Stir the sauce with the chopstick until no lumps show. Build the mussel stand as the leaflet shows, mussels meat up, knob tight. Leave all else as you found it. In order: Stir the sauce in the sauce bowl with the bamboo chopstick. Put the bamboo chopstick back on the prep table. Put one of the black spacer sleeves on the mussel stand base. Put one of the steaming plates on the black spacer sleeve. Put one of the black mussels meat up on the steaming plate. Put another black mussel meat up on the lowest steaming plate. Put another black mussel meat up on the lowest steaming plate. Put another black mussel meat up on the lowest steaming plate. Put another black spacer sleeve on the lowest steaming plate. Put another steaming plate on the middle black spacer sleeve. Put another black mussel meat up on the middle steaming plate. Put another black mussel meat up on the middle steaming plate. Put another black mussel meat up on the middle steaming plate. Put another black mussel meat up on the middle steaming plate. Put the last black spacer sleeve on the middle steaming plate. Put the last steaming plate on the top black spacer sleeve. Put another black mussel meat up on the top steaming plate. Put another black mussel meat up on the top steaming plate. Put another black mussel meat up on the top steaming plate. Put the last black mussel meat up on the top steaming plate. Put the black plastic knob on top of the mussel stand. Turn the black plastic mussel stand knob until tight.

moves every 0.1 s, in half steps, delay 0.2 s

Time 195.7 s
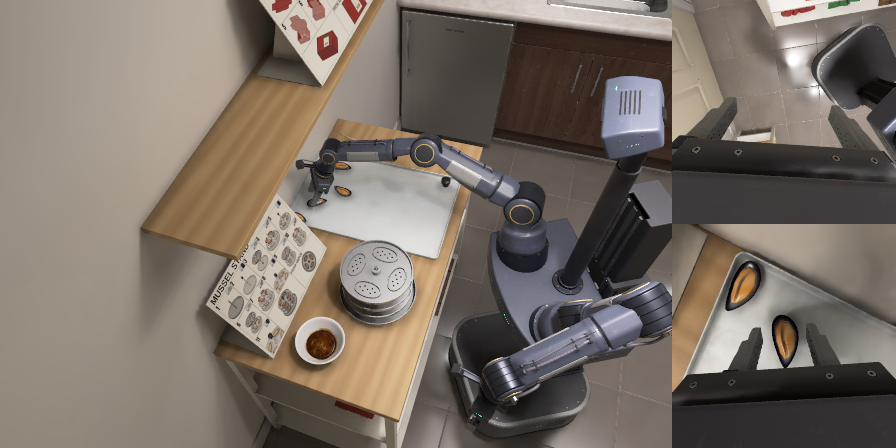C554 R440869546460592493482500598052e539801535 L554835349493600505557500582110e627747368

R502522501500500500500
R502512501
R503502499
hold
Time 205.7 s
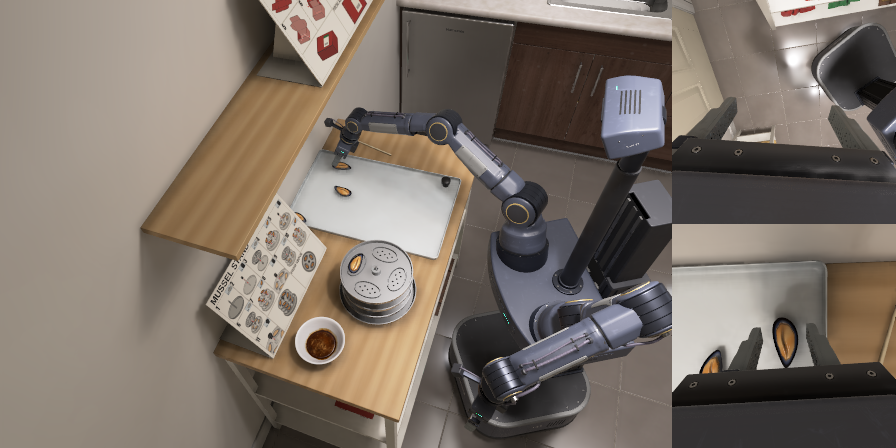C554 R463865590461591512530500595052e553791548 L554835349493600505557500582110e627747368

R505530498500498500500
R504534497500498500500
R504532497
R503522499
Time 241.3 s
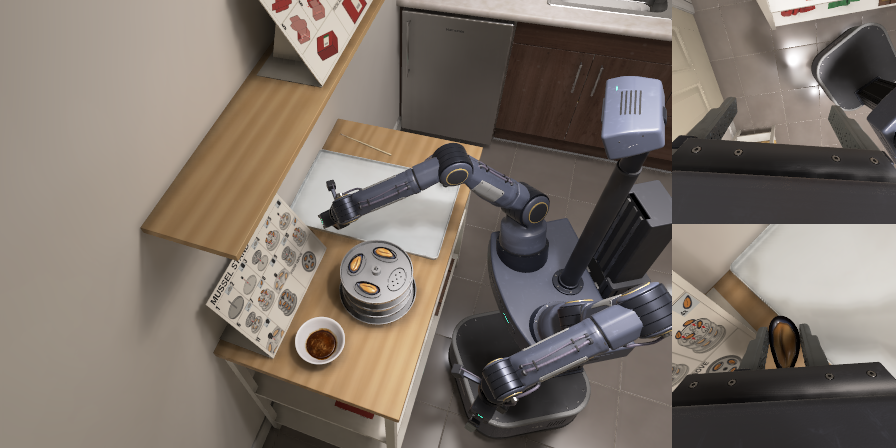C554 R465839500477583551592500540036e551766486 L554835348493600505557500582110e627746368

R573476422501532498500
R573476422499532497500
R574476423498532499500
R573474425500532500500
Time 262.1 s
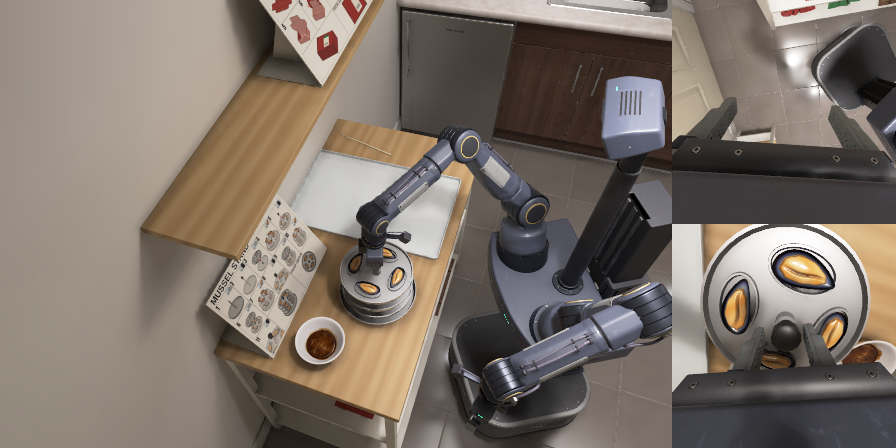C554 R494836454500600500496500400045e555762501 L554835348493600505557500582110e627747368

R504500502500500500460
R502500501500500500460
hold
hold
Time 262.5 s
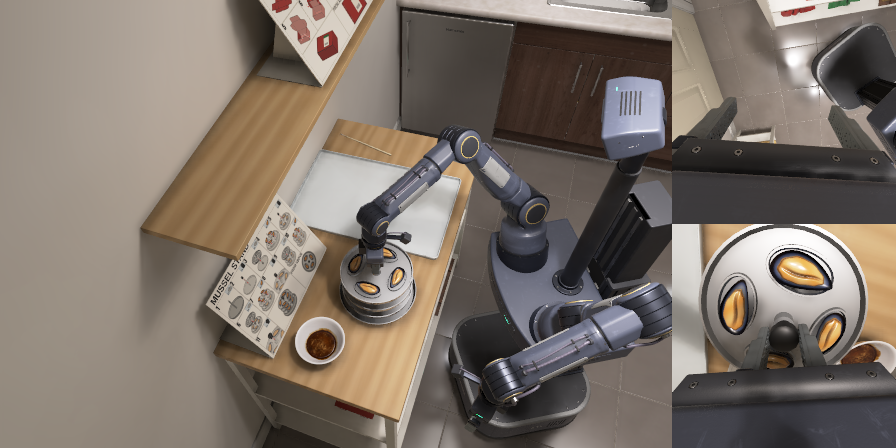C554 R494836453500600499496499400032e555762501 L554835348493600505557500582110e627747368

R502500505502526501500
R502500505500570500500
R502500505501600498500
R502500505501610498500
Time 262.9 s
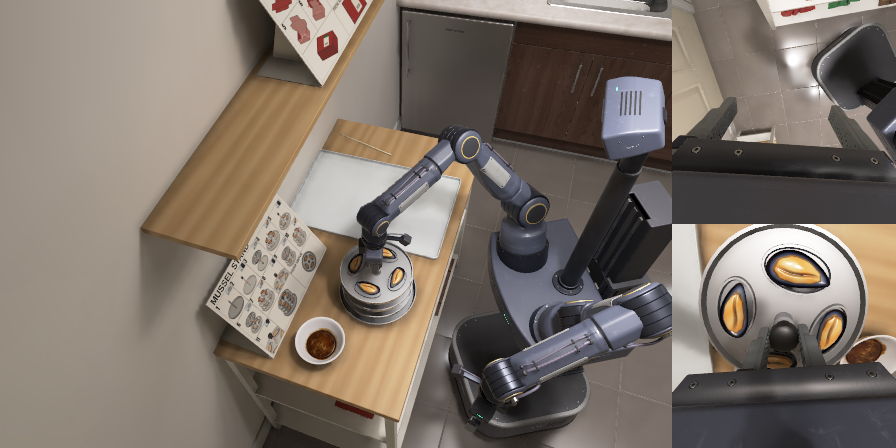C554 R494836453500600499474499404032e556761500 L554835348493600505557500582110e627747368

R502500505501614498500
R502500505501614498500e512490472
R502498505501614498500
R502498505501612498500
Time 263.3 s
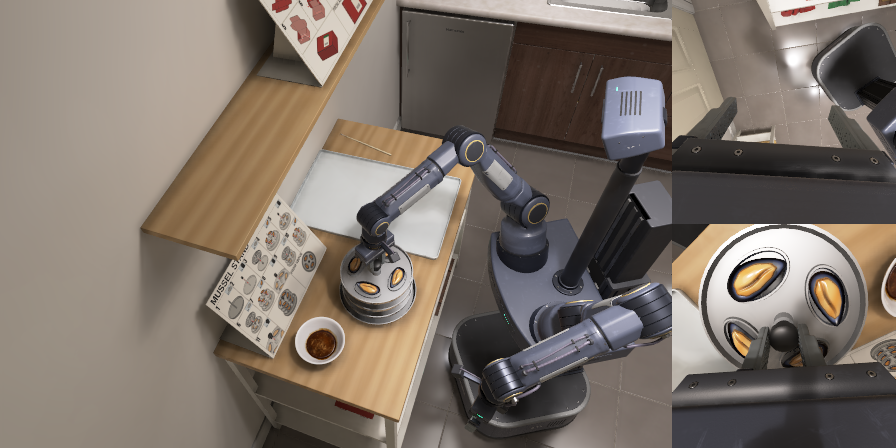C554 R494836453500600500417500444032e558760497 L554835348493600505557500582110e627747368

R502498505501612498500
R502498505501614498500
R504498506501610498500
R504498506498610499500
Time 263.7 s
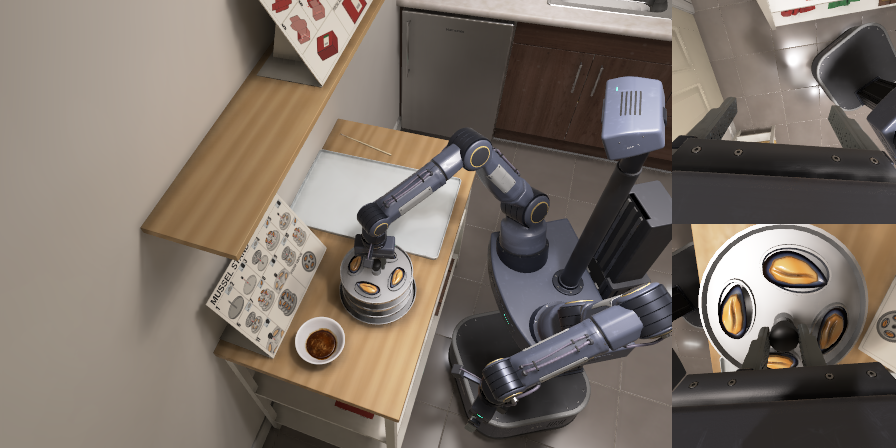C554 R494836453500600500406500534032e561757491 L554835348493600505557500582110e627747368

R504498506498614499500
R504498506499614497500
R504498506499612497500
R504498506499612497500
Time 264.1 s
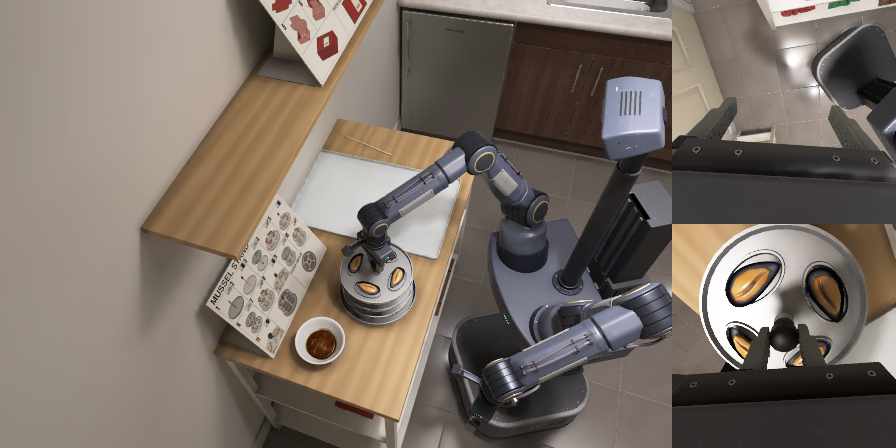C554 R494836453499600500461500592032e563756486 L554835348493600505557500582110e627747368

R504498506498612499500
R504498506498614499500e510500467
R502498505498612499500
R503498504498610499500
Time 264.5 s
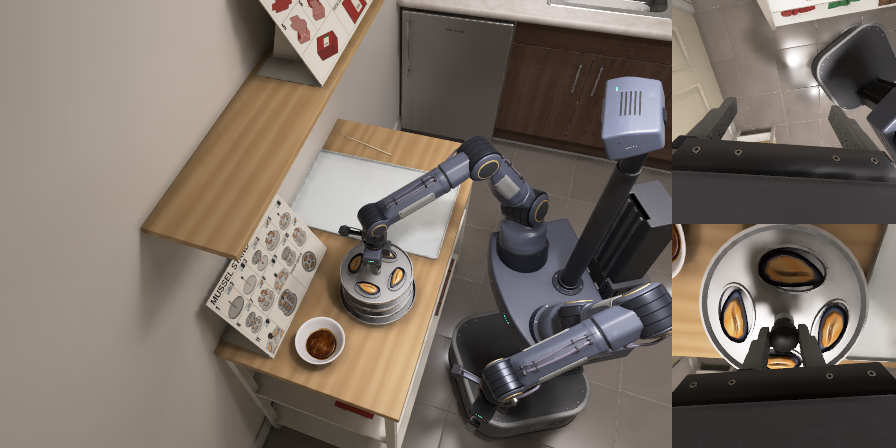C554 R494836454500600500542500591032e565756480 L554835348493600505557500582110e627747368

R503498504498612499500
R503498504500614500500
R502498505500612500500
R502498505500610500500
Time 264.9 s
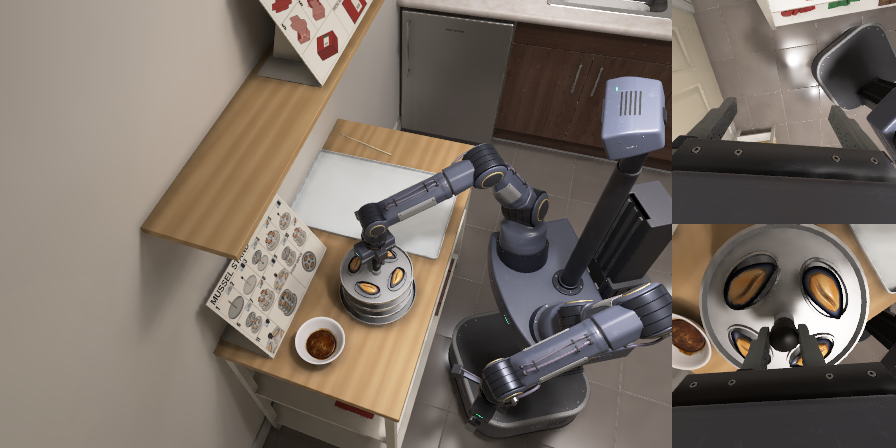C554 R494836454500600500591500541032e567756475 L554835348493600505557500582110e627747368

R502498505500614500500
R502498505500612500500
R502498505500612500500
R502498505500612500500
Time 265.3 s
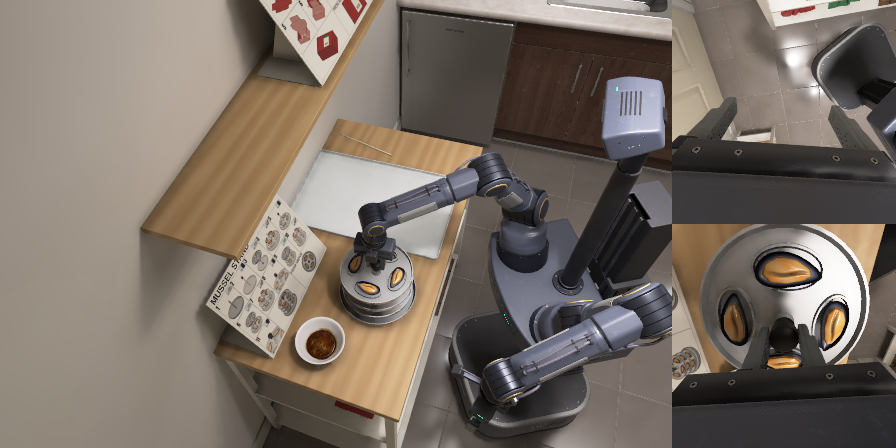C554 R494836454500600500587500451032e569758467 L554835348493600505557500582110e627747368

R502498505500586500500
R502498505500542500500
R502498505500512500500
hold
